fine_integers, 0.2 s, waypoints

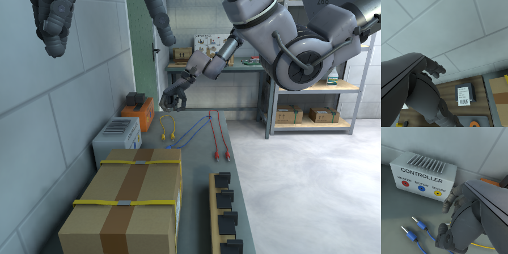R 344 -466 138, 12 35 -93, 86 -50 -7, 10, tips 16 29 108, 22 63 109, 5 43 75, -11 40 66, -27 38 59. L 603 156 474, 0 0 -100, -100 0 0, 96, tips 15 12 123, 26 -105 124, 5 -106 125, -16 -106 122, -40 -102 103. Base. Camera 640 465 498, -34 -85 -40, -93 38 -2
34366,-46649,13757,-24916,-14166,-4122,968,1552,2870,10838,2237,6333,10939,500,4343,7475,-1126,3969,6622,-2703,3752,5924,60298,15558,47357,22208,-22214,10,9600,1505,1196,12310,2592,-10542,12444,500,-10618,12530,-1612,-10641,12165,-3973,-10204,10317,0,0,0

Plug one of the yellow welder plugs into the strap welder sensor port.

33768,-47003,13267,-25097,-13310,-4030,998,1577,2878,10830,2222,6347,10946,500,4345,7512,-1135,3962,6622,-2701,3753,5917,60299,15556,47365,22206,-22220,13,9600,1500,1195,12310,2592,-10540,12445,500,-10616,12531,-1612,-10641,12165,-3973,-10203,10318,-3,-8,-1
